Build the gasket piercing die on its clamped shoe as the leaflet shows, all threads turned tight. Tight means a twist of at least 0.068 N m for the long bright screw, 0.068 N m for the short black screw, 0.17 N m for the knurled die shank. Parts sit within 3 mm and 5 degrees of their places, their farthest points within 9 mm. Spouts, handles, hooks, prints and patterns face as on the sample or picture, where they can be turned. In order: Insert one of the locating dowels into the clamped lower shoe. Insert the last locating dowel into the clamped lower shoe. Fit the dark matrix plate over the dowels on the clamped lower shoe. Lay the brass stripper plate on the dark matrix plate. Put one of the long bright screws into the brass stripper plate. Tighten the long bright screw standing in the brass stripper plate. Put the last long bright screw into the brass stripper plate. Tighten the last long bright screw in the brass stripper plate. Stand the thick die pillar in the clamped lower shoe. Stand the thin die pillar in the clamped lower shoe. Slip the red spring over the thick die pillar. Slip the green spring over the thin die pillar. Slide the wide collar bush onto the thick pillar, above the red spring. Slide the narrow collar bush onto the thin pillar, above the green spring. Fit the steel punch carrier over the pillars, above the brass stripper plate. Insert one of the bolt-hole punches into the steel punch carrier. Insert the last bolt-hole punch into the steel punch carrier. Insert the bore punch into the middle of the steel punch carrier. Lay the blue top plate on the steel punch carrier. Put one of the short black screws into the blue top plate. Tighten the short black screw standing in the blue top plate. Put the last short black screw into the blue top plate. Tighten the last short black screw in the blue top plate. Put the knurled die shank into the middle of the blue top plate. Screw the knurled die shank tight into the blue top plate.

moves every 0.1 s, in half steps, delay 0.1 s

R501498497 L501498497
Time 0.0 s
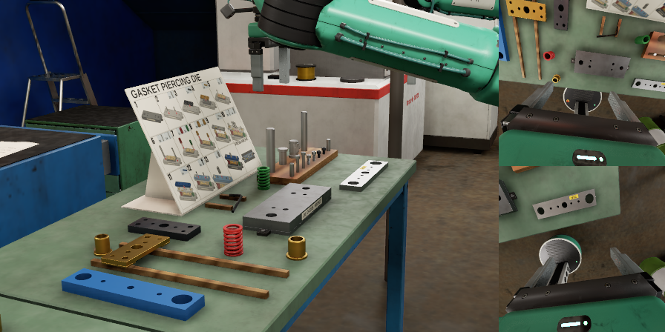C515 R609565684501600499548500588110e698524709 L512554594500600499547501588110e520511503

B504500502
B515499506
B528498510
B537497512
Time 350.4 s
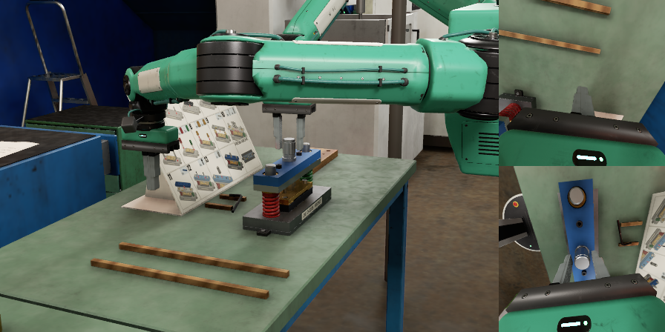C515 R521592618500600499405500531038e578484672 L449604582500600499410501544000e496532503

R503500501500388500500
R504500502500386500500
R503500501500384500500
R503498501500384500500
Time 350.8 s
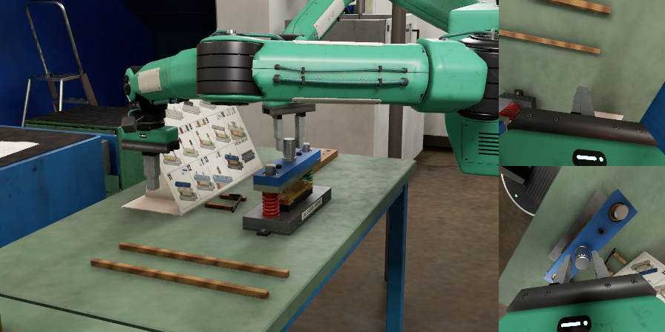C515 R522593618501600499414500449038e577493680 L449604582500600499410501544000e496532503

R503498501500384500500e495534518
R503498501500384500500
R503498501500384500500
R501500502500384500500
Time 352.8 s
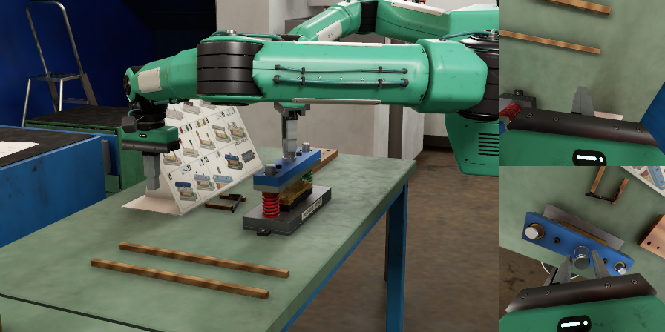C515 R521593618499600500483500599038e575520693 L449604582500600499410501543000e496532503

hold
R503498501500500500500
hold
R501498502
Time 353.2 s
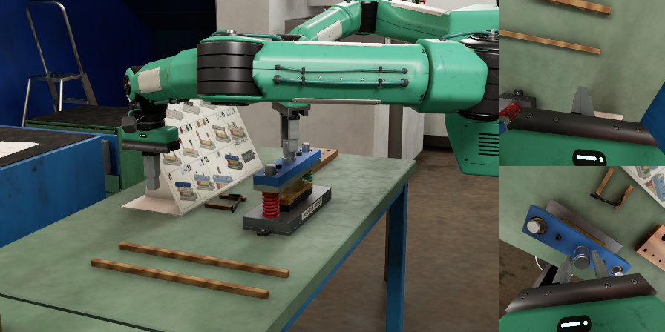C515 R521593618499600500472500596038e576520693 L449604582500600499410501543000e496532503

R501498502500500500462
hold
hold
hold
R503498501500506500500
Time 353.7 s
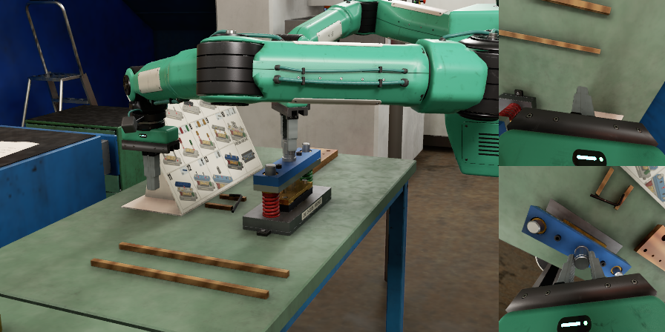C515 R521592618499600500472500596027e576520693 L449604582500600499410501543000e496532503

R503498501500546500500
R503498501500590500500e497486492
R503498501500610500500
R503498501500616500500
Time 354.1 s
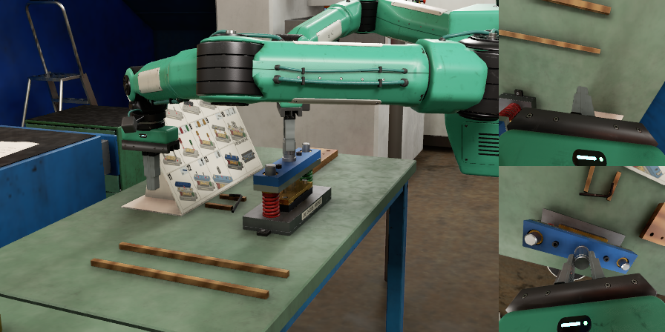C515 R521592618499600500507500600027e575519692 L449604582500600499410501543000e496532503

R503498501500616500500e497484492
R503498501500616500500
R503500501500618500500
R503500501500616500500e499484491
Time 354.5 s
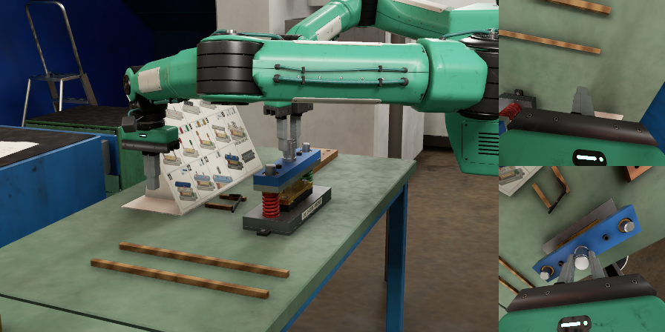C515 R521593618500600501582499557027e575515691 L449604582500600499410501544000e496532503

R503500501500616500500
R503500501500616500500
R503500501500614500500e500482493
R504500499500616500500
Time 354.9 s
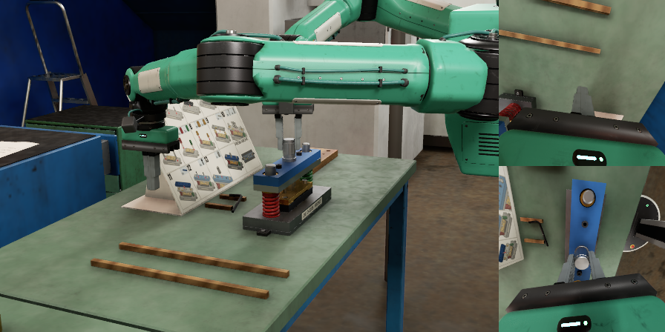C515 R521593618501600500596499472027e575511689 L449604582500600499410501544000e496532503

R504500499500616500500
R504500499500616500500e502476489
R504500499500614500500
R503500501500616500500
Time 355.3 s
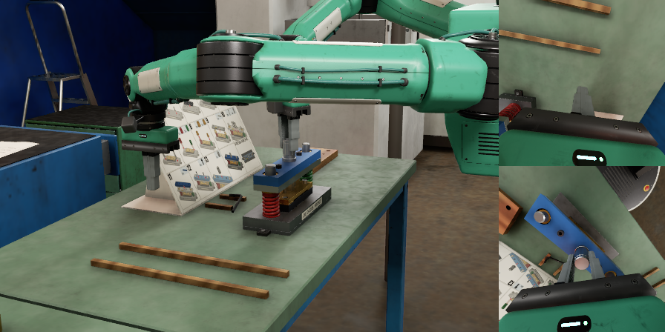C515 R521593618502600499538499408027e576505687 L449604582500600499410501543000e496532503

R503500501500616500500
R503500501500616500500e502468482
R503500501500616500500
R503500501500616500500
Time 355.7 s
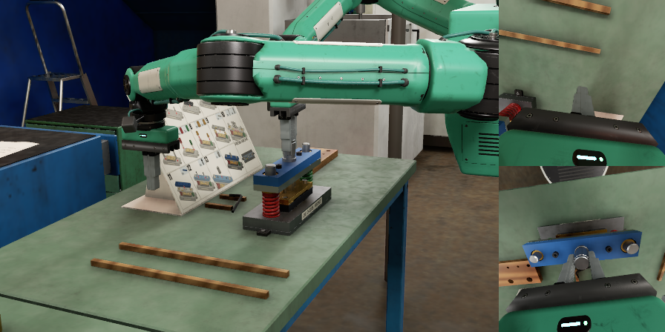C515 R521593618501600498452499412027e577499683 L449604582500600499410501543000e496532503

R503500501500616500500
R503500501500616500500
R503500501500616500500
R503500501500610500500e500462461
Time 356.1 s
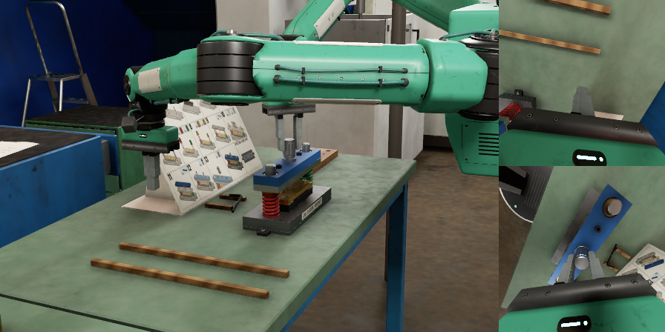C515 R521593618500600498402499482027e577491678 L449604582500600499410501544000e496532503

R504500502500570500500
R504500502500526500500
hold
hold
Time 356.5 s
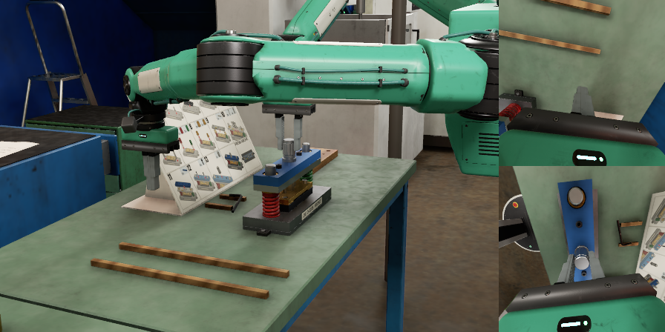C515 R521593618499600499407500536027e578485673 L449604582500600499410501543000e496532503

R503498501500500500500
hold
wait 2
R504498502500500500511
hold
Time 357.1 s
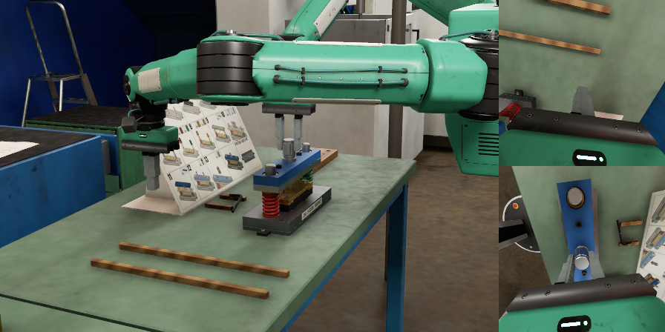C515 R521593618499600499407500537027e578485672 L449604582500600499410501543000e496532503

R503498501500498500500
R503498501500462500500
R503500501500414500500
R503500501500390500500
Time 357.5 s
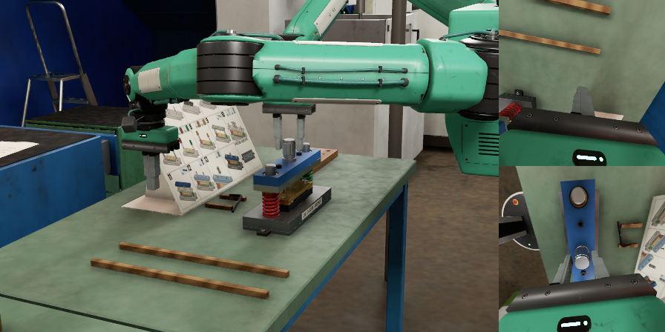C515 R521593618499600499403500525038e578486674 L449604582500600499410501544000e496532503

R503500501500386500500
R503498501500384500500
R503498501500384500500e494538523
R503498501500384500500
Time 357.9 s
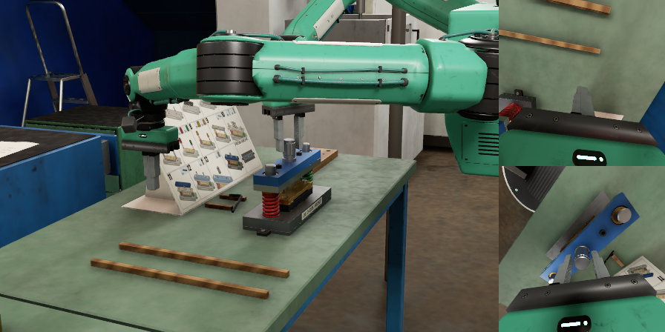C515 R521593618501600499418500443038e577495681 L449604582500600499410501544000e496532503

R503498501500386500500
R503500501500384500500e496532515
R503500501500384500500
R503498501500384500500
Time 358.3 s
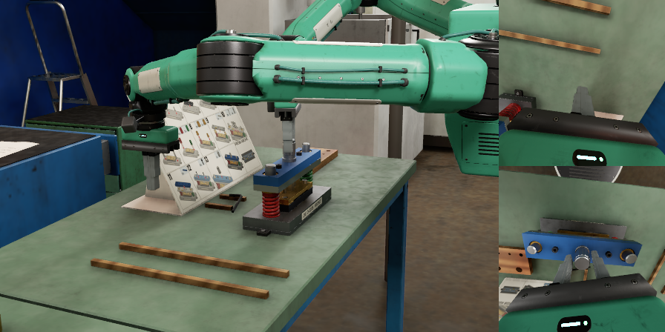C515 R521593618502600500494500400038e576502685 L449604582500600499410501543000e496532503

R503498501500384500500
R503498501500384500500e497524509
R503498501500384500500
R503498501500384500500
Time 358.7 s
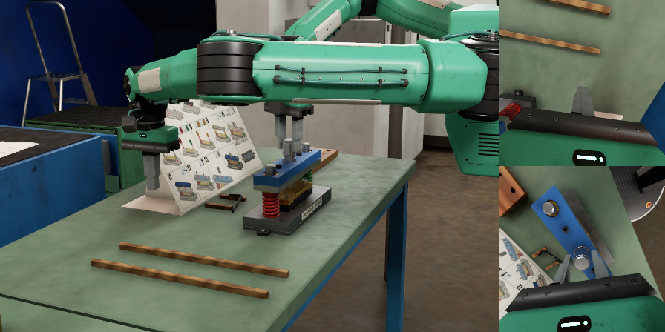C515 R522593618502600501566500425038e575508688 L449604582500600499410501543000e496532503

R503500501499384498500e497526509
R501500502500384500500
R501498502500386500500
R503498501500386500500e499518506
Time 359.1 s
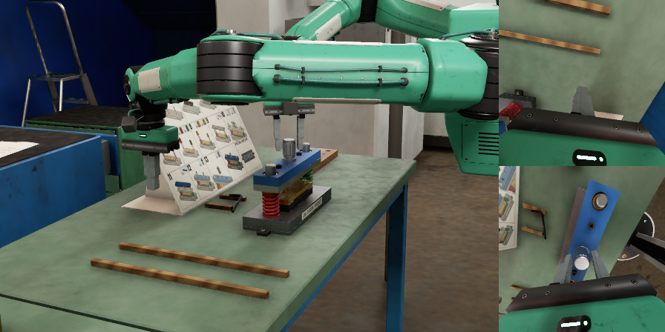C515 R521593618500600501599500516038e575513690 L449604582500600499410501543000e496532503

R503498501500386500500
R503498498500394500500
R502500499500410500500
R503500501502442499500
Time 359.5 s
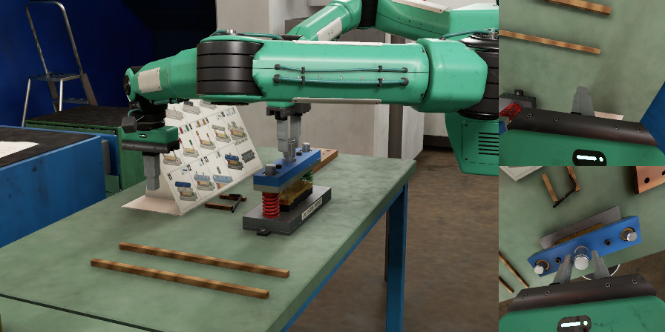C515 R521593618499600500553500585038e575517692 L449604582500600499410501543000e496532503

R503498501500478500500
R503498501500496500500
R503498501
R503498501500500500487
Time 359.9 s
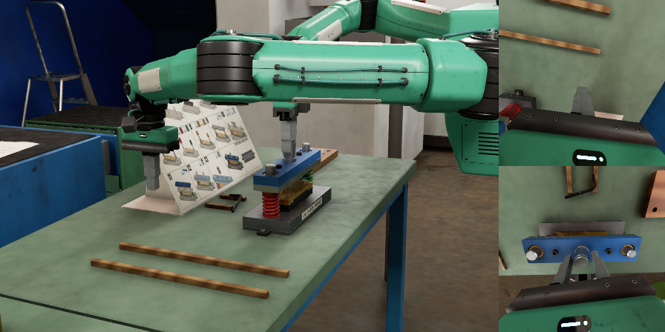C515 R521593618499600501529500596038e575518692 L449604582500600499410501543000e496532503

hold
hold
hold
R503498501501502502500
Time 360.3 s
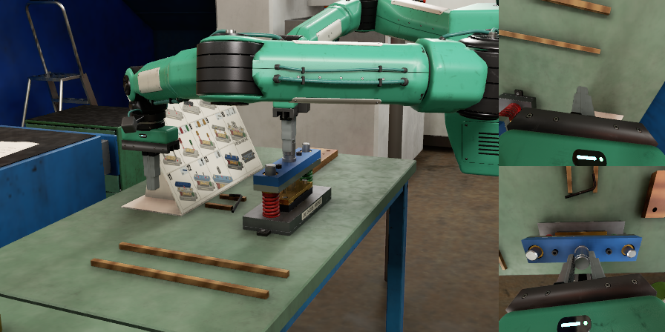C515 R521593618499600500529500596028e575518692 L449604582500600499410501543000e496532503

R503498501500536500496e499490496
R503498501500584500500
R503498501500608500500
R503498501500614500500
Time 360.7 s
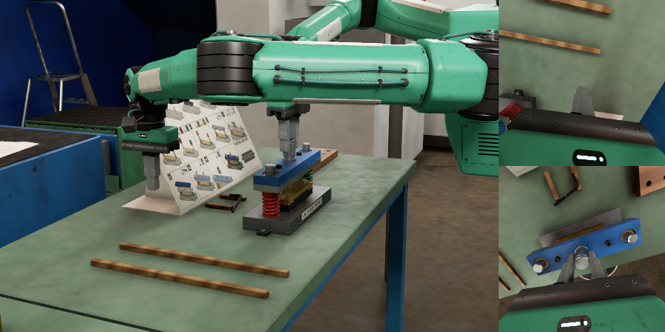C515 R521593618500600501566500576027e575516691 L449604582500600499410501544000e496532503

R504498502500616500500e499482491
R504498502500616500500
R504498502500618500500
R503498501500616500500e498482489
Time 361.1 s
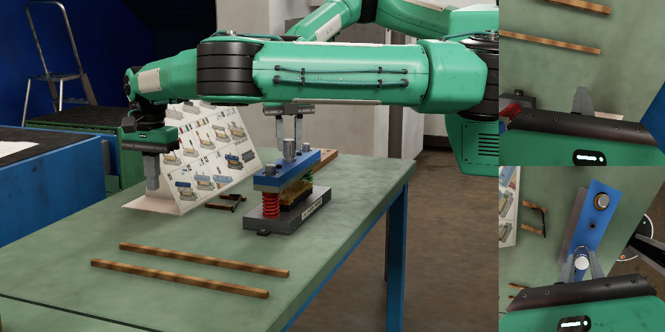C515 R521593618501600500600499496027e575513690 L449604582500600499410501543000e496532503

R503498501500616500500
R504498499500616500500
R504498499500616500500e499478488
R504498499500616500500
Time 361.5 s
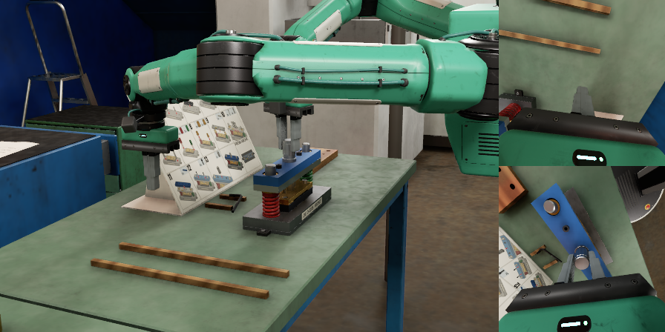C515 R521593618501600500568499427027e576508688 L449604582500600499410501543000e496532503

R504498499499616498500
R504500499499616498500e500476486
R504500499499614498500
R504500499500616500500
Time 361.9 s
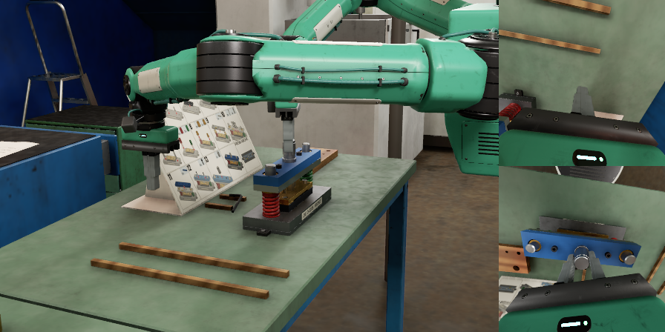C515 R521593618501600499475499403027e576502685 L449604582500600499410501544000e496532503

R504500499500616500500
R504500499499614498500e502468477
R503500501500616500500
R503500501500616500500
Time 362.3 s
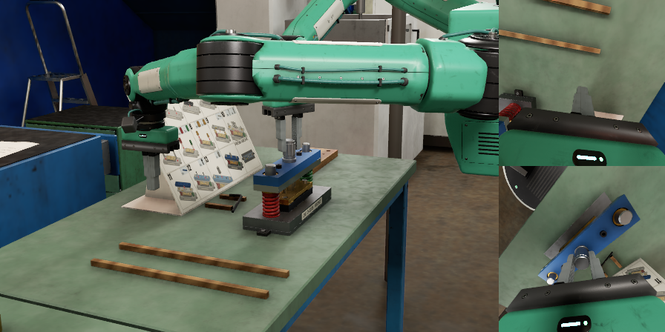C515 R521593618500600498409499459027e577495681 L449604582500600499410501544000e496532503

R503500501500594500500
R503500501500566500500
R503500501498544501500
R503500501498530501500
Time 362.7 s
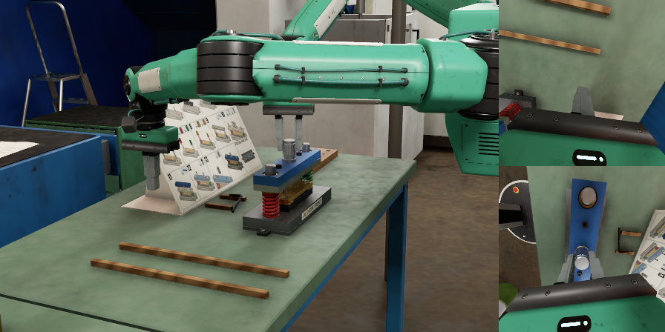C515 R521593618500600498402500520028e577488675 L449604582500600499410501544000e496532503

R504498502501522502500
R504498502501516502500
R504498502500510500500
hold
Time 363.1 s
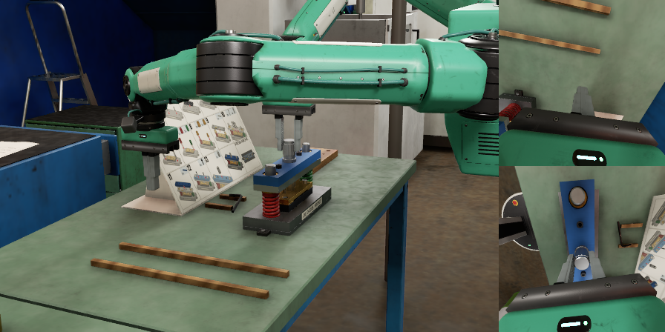C515 R521593618499600499406500534028e578486674 L449604582500600499410501543000e496532503

hold
R504498502500502500510
hold
hold
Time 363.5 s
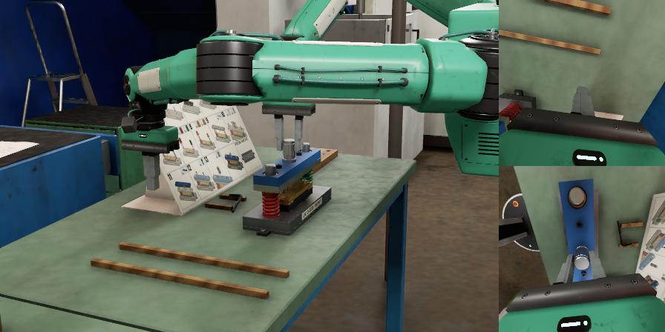C515 R521593618500600499406500535038e578486674 L449604582500600499410501543000e496532503

R503498501
R502496499
R502488499
R503478501
R503468501
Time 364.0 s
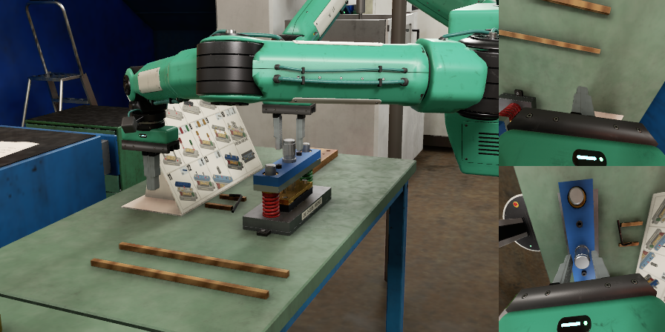C515 R521593618500600499406500535038e578486674 L449604582500600499410501544000e496532503

R510456508501500502532
R523444528501498502500
R540442548
R552454564499498498500
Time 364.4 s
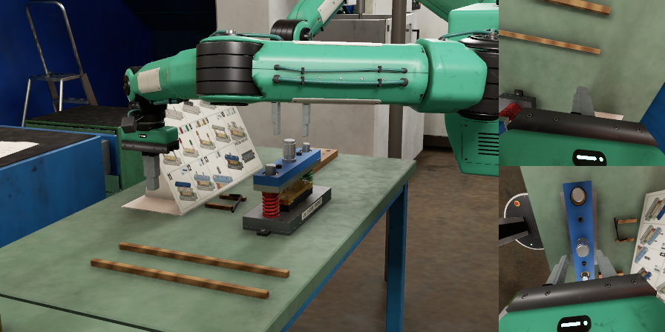C515 R522585619499600499406499535055e584481676 L449604582500600499410501544000e496532503

R556468573
R559478576502496499500
R560484575
R562488574502498499500
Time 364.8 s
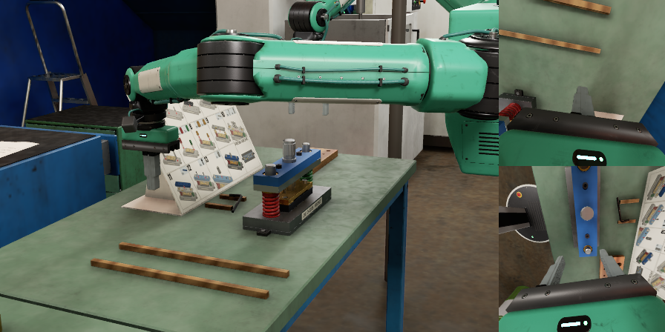C515 R535575636499600499405500533070e600477689 L449604582500600499410501544000e496532503

R560492575502496499500
R561498577502496499500e576534562
R558504572e573564576
R550510563502498499500e561580572
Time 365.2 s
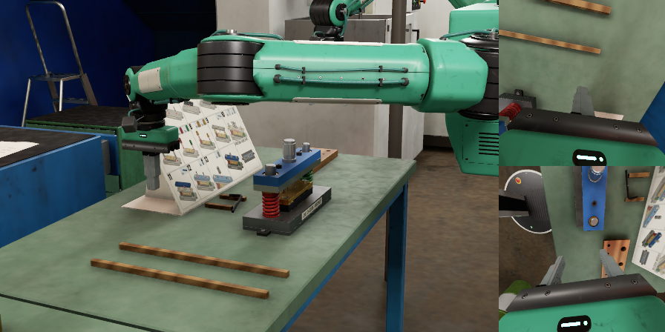C515 R548573652499600500405500530070e619481703 L449604582500600499410501543000e496532503

R538514549e546570554
R525514529502498499500e523542528
R513510513
hold
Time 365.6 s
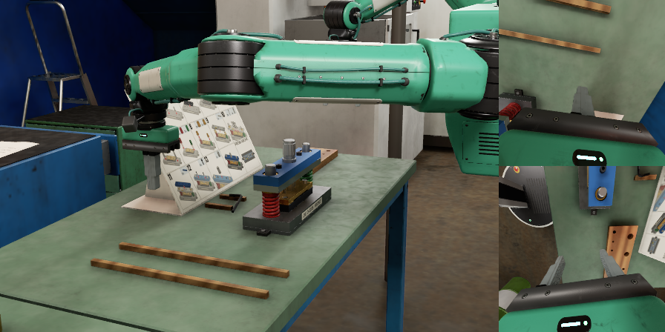C515 R557577664500600500404500529070e631495715 L449604583500600499410501544000e496532503

R503500498
hold
hold
hold
hold
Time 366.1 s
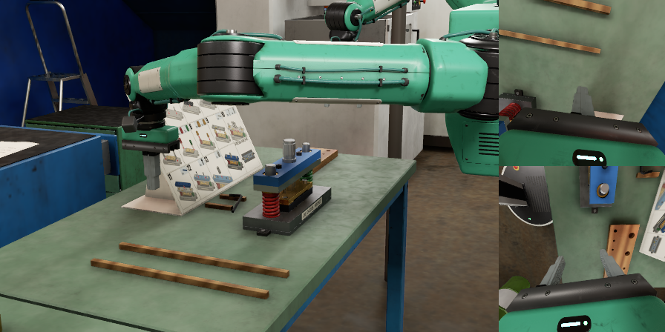C515 R558577664500600501404500529070e631496715 L449604582500600499410501544000e496532503

R501498497
hold
R501498497
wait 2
L502498499500500500540
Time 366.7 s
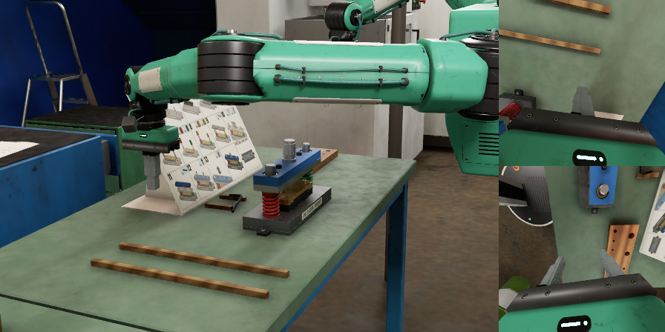C515 R557577664500600501404500529070e631495715 L449604582500600499410501543000e496532503

L502498499500500500540
L502498499500500500540
L502498499500500500540
hold
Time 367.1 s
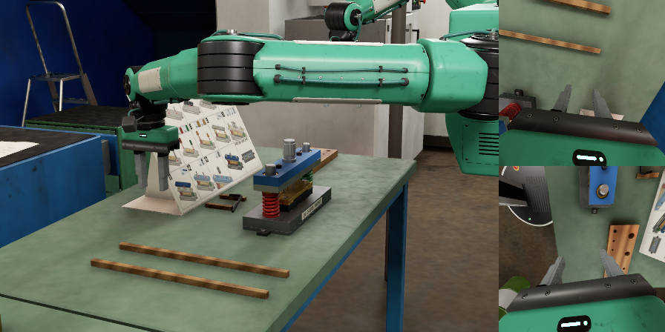C515 R557577664500600501404500529070e631495715 L449604582500600499410501544048e496532504

hold
hold
hold
hold
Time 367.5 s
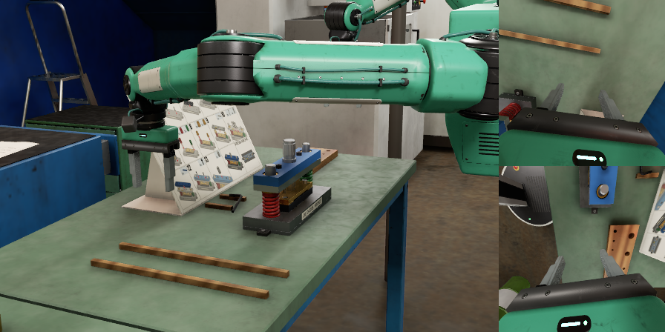C515 R557577664500600501404500529070e631495715 L449604582500600499410501544070e496532504

hold
hold
hold
hold
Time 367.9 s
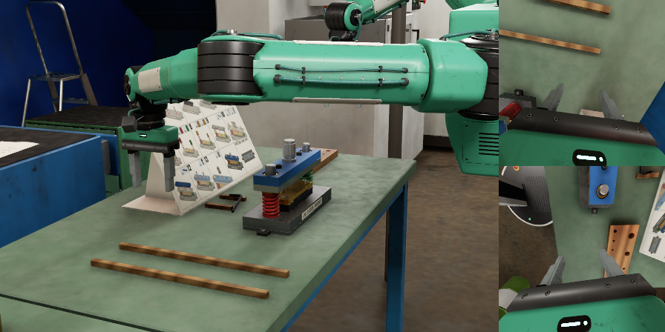C515 R557577664500600501404500529070e631495715 L449604582500600499410501544070e496532504

done
